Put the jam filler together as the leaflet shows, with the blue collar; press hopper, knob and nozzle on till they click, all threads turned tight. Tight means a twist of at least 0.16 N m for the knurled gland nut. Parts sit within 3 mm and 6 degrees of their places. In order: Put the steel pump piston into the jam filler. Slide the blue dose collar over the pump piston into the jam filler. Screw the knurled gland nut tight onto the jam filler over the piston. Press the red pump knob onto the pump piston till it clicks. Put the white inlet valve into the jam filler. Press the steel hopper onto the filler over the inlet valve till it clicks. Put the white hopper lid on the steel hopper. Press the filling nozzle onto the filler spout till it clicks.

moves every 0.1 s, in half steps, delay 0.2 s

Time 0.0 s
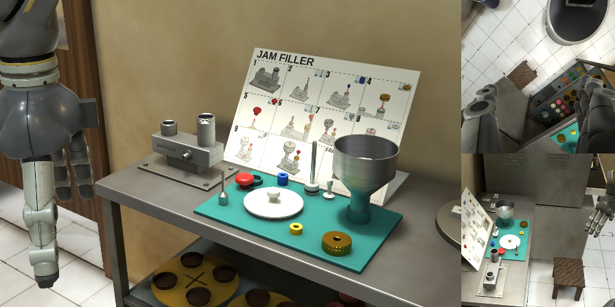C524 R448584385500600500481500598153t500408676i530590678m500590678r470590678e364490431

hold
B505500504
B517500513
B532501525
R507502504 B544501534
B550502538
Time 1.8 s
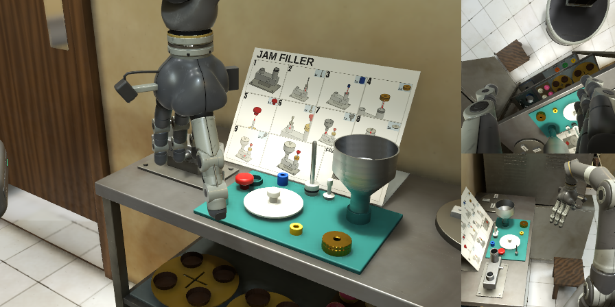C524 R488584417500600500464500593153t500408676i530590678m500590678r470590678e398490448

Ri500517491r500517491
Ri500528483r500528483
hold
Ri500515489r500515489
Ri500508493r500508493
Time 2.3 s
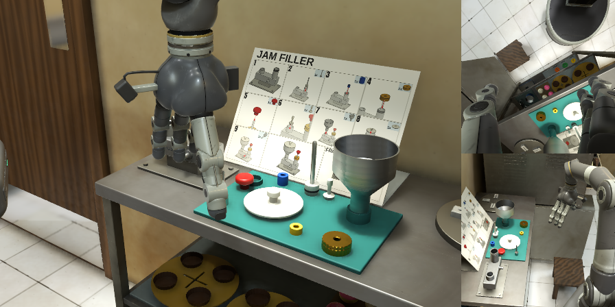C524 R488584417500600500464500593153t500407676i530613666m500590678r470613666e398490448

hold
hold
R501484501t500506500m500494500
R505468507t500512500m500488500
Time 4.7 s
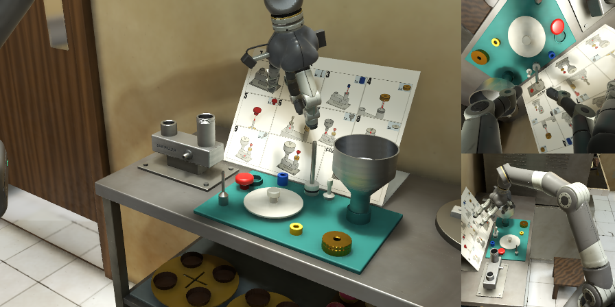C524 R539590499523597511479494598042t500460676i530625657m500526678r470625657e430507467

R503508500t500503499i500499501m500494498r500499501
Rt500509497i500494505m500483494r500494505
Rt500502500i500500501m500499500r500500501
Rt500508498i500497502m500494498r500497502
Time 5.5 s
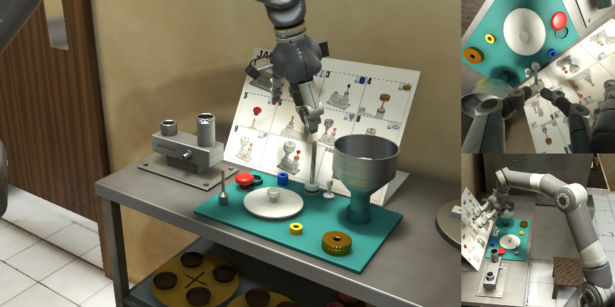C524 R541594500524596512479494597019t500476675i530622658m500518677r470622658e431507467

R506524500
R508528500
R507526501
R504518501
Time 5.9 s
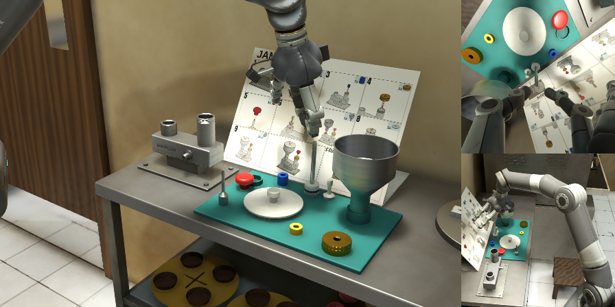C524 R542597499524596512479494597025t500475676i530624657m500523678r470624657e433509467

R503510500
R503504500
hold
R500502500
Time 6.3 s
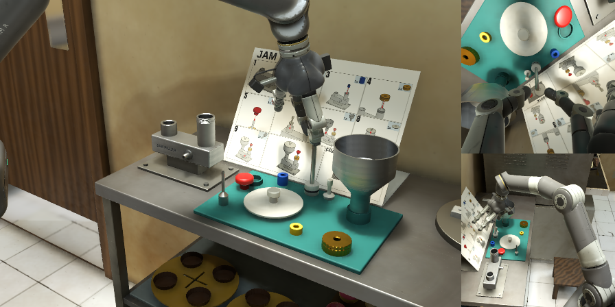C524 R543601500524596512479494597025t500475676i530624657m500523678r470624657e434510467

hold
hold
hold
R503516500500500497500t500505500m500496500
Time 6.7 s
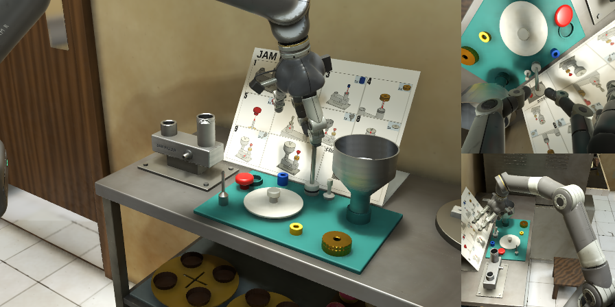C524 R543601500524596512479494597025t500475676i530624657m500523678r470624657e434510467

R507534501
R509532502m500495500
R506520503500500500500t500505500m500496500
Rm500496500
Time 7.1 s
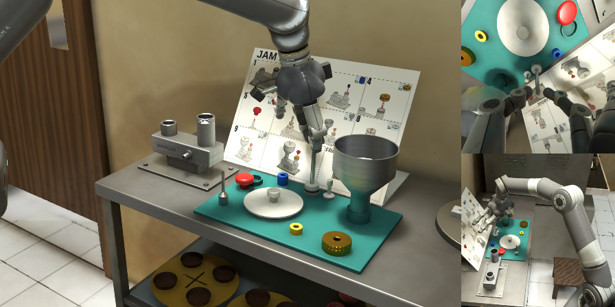C524 R544607500525596512479494597017t500479676i530624657m500519678r470624657e436512467

R500502500t500504500m500495500
Rt500504500m500495500
Rt500504500m500495500
Rt500501500m500497499
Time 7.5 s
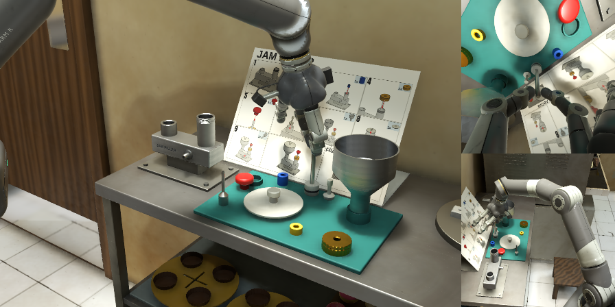C524 R544608500525596512479494597008t500483676i530624657m500514678r470624657e436513467

Rt500506497i500497503m500490495r500498502
Rt500511495i500495505m500483492r500495505
Rt500512494i500492506m500481491r500492506
Rt500513495i500492506r500492506
Rt500512495i500492506r500492506
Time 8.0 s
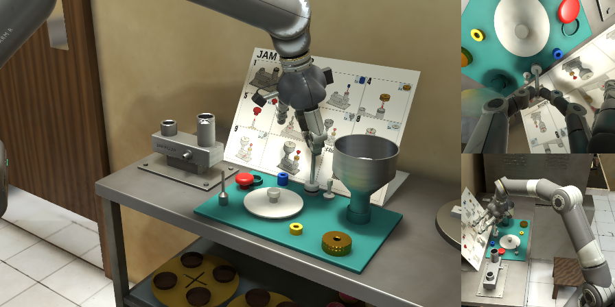C524 R544608500525596512479494597005t500485675i530620661m500512677r470620661e436513467

Ri500492505m500481491r500492505
Ri500492505r500492505
R499496499i500492505r500492505
R496484499i500492505r500492505
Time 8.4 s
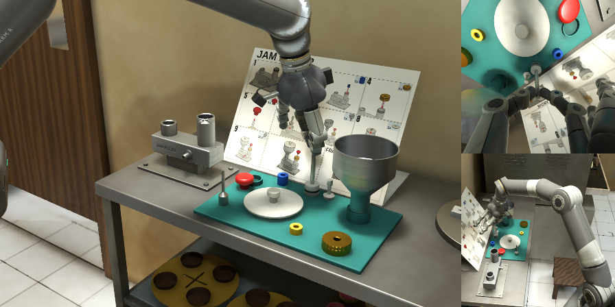C524 R544608500525596512479494597004t500485675i530609668m500512677r470609668e436513467

R490470499i500492505r500492504
R479454502i500491504r500492504
R468442509500502500500i500493504r500493504
R450432519
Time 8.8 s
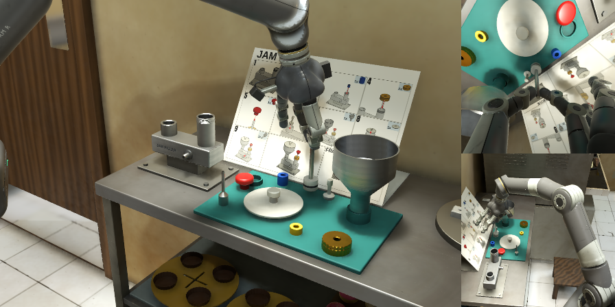C524 R542602500525596512479494597004t500485675i530599674m500512677r470600673e433509467

R435428527500504500500
R424426533501504501500
R417428538500504503500
R411432541500504503500
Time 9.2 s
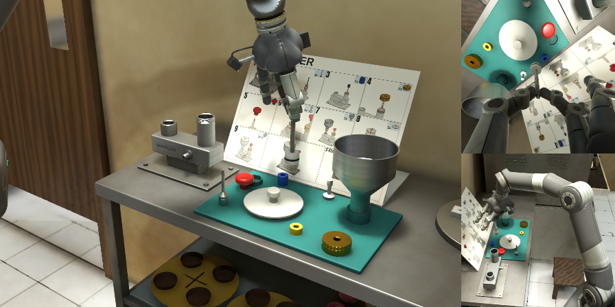C524 R528586505526596512481493598004t500485675i530595677m500512677r470595676e419498468

R410436542500504503500
R410440542500506503500
R413446542
R418456542500504503500
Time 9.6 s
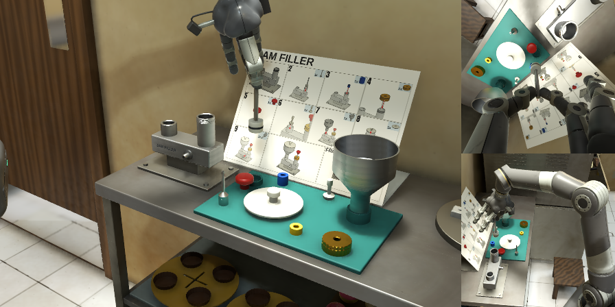C524 R508572514526596511485493599004t500485675i530595677m500512677r470595676e400489470

R424468539
R435482533
R445494528500502500500
R463510517
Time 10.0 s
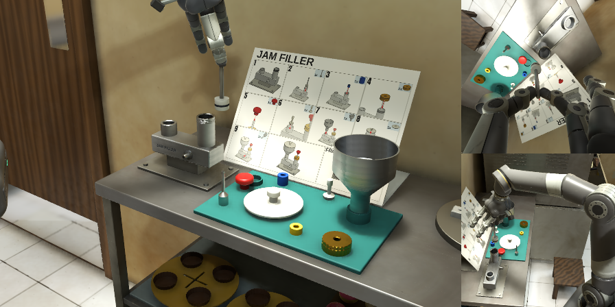C524 R491565523526596510487493599004t500485675i530595677m500512677r470595676e387485470

R478520512
R492520506500500503500
R499512501
R500506500
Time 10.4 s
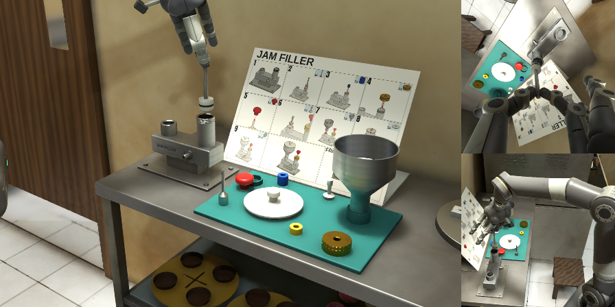C524 R486568525526596510488493599004t500485675i530595677m500512677r470595676e383484470

R499504499
hold
hold
hold
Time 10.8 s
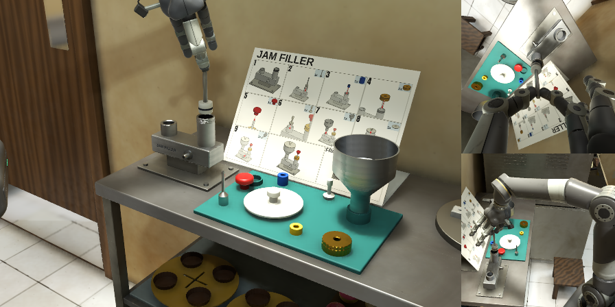C524 R486569525525596510488493599004t500485675i530595677m500512677r470595676e384485470

R500502500
R500506500
R500510500503500500500
R500508500
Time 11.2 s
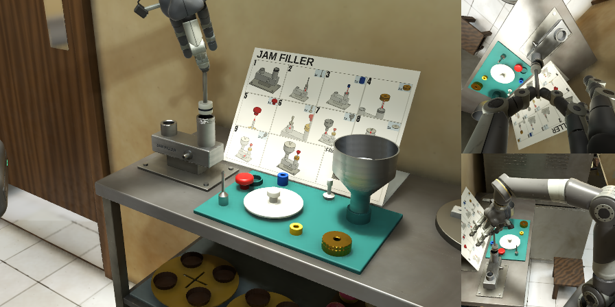C524 R486570525525596510488493599004t500485675i530595677m500512677r470595676e384485470

R500506500
R500508500
R500508500
R500508500
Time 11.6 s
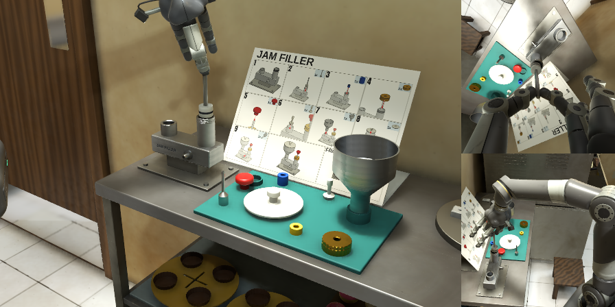C524 R486572526525596511488492599004t500485675i530595677m500512677r470595676e384485470

R500512500
R500514500
R501500499
R501498499
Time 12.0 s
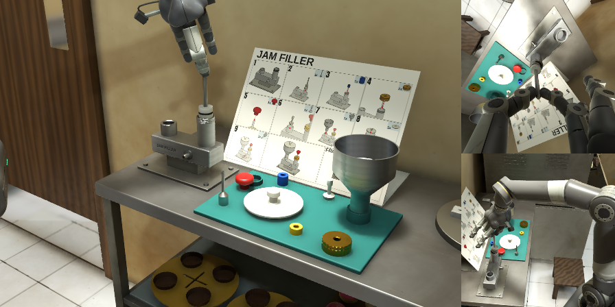C524 R486572526526596512488491599004t500486675i530595677m500512677r470595676e384485470

hold
hold
hold
hold
hold
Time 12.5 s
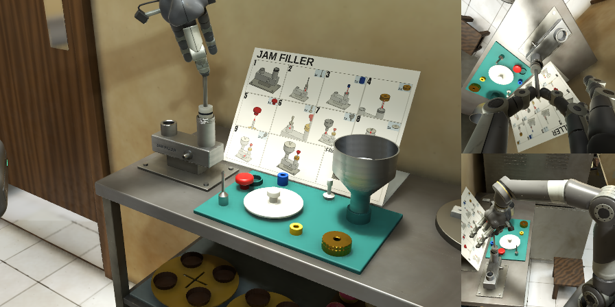C524 R486572526525596511488491599004t500485675i530595677m500512677r470595676e384485470

R503498497499500499500
R504496498500500497500
hold
R501498499
R501502499
R500508500
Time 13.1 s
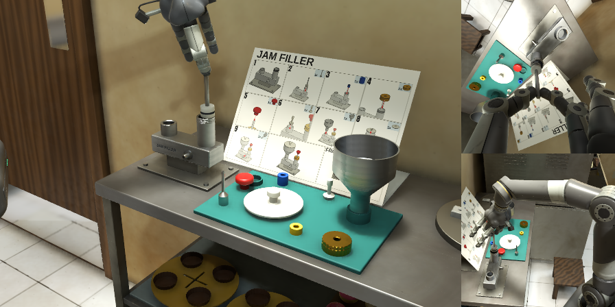C524 R486571525526596511488492599004t500485675i530595677m500512677r470595676e384485470

R499510499
R499512499
R500514500
R500500500
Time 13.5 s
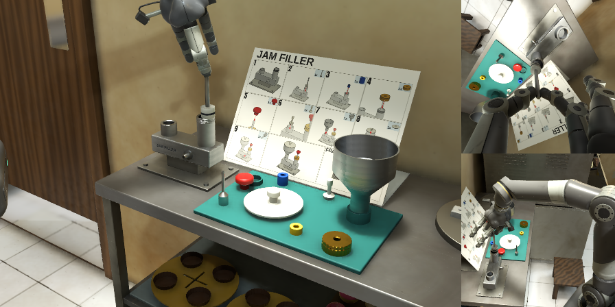C524 R486572525527596511488492599004t500485675i530595677m500512677r470595676e384484470

hold
hold
hold
hold
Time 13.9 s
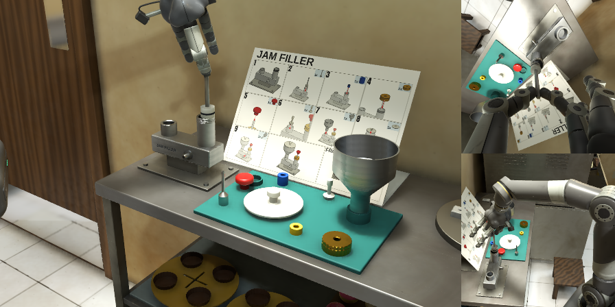C524 R486572525527596511488492599004t500485675i530595677m500512677r470595676e384485470

hold
R497500500
R494498503
R495496506
R496496504
R499498501
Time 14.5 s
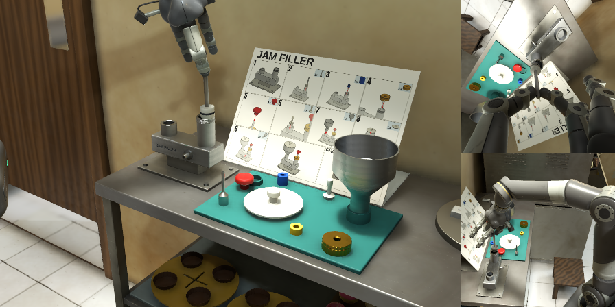C524 R485572526526596511488492599004t500485675i530595677m500512677r470595676e383484470

R500502500
R500506500
R500508500
R500508500
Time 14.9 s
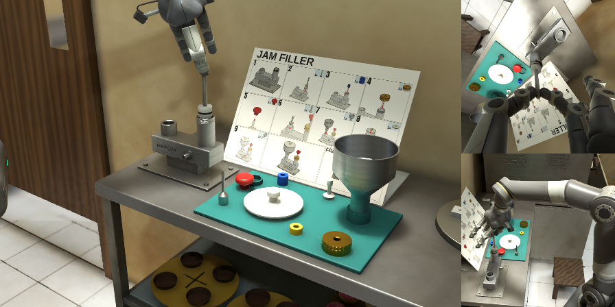C524 R485572526526596511488492599004t500485675i530595677m500512677r470595676e383484470

R500508500
R500508500
hold
hold
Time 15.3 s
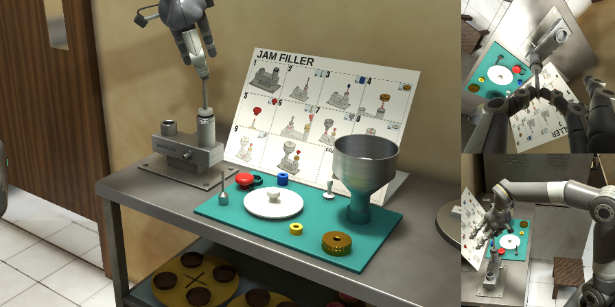C524 R485574526526596511488492599004t500485675i530595677m500512677r470595676e384485471

R499500499
R499510499
R500520500
R500526500
R500530500
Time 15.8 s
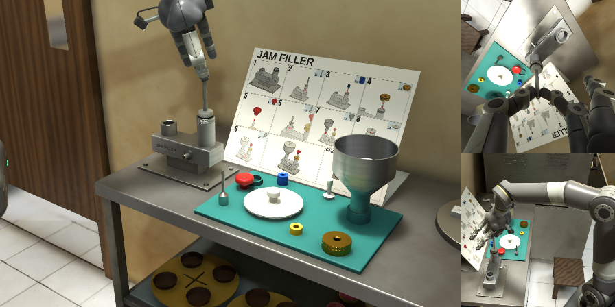C524 R485576526526596511488492599004t500485675i530595677m500512677r470595676e384485471

R500532500
R500532500
R501532499
R499530499
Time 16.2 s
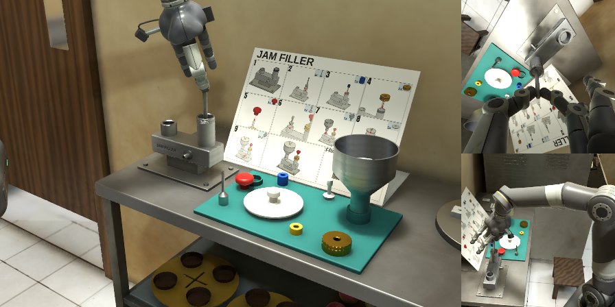C524 R485583526526596511488492599004t500485675i530595677m500512677r470595676e387485471

R499524499
R500514500
R500506500
hold
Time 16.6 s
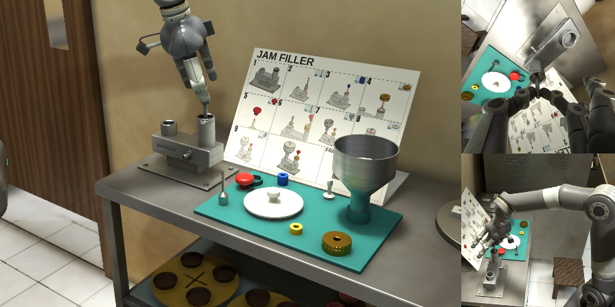C524 R485589526526596511488492599004t500485675i530595677m500512677r470595676e388486472

hold
Rt500506498m500490497
R500498500t500499500m500499500
R500490500t500498500m500501500
R501480499t500497500m500502500
R513468495500496503500t500497499m500503499
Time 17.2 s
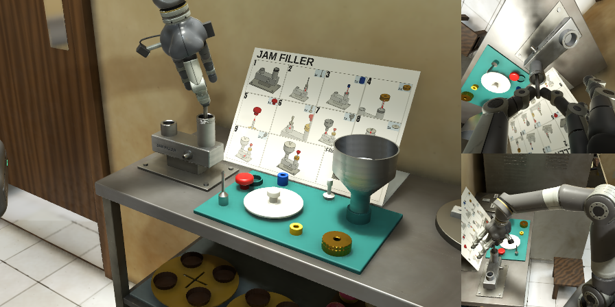C524 R485589526526596511488492599008t500483675i530595677m500514678r470595676e388486471

R531464493499488504500t500492500i500508496m500508500r500508496
R562486486498476509500t500488500i500517491m500513500r500517491
R587510479495464514500t500489501i500517490m500512501r500522486
R595528476492454517500i500513491r500516489
